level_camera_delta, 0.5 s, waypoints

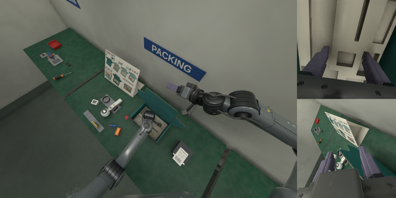R 132 448 289, -54 50 68, 78 61 17, 54. L 6 856 187, 0 100 0, -66 0 -75, 72. Base. Camera 898, 0 90 44, 100 0 0

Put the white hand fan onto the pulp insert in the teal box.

R500500500 L494421503502497499500 B500500500
